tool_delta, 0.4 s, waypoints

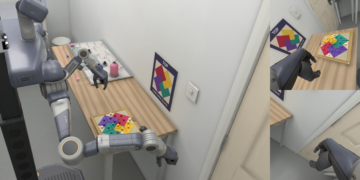R 209 951 768, 0 100 0, 90 0 45, 18, tips 15 24 125, 15 70 126, 7 43 74, -10 40 66, -22 39 60. L -142 926 1301, 1 100 0, -96 1 29, 17, tips 15 -24 124, 15 -69 126, 6 -43 74, -10 -40 66, -21 -39 60. Base. Camera 1094, 4 58 81, 100 -8 0

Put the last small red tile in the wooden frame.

R500500500500500500499t500500500i500500500m500500500r500500500l501500499 L496514495499500504499t500499501i500500500m500500500r500499500l500499499 B500500500
